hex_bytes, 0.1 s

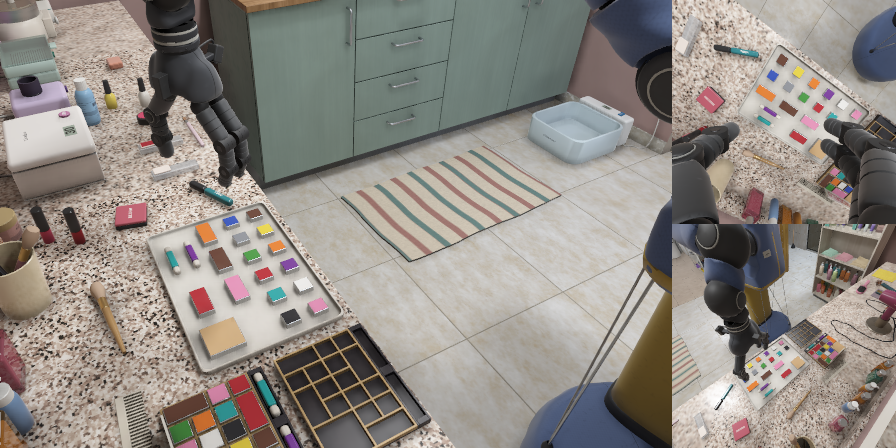R -212 454 711, 0 100 0, 86 0 -51, 110, tips 0 -70 177, 15 62 178, -15 62 178. Base. Camera 667, 0 64 77, 100 0 0

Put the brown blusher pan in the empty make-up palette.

7FF8118687F580976364F8008208008007C97FF8007C97FF800800800
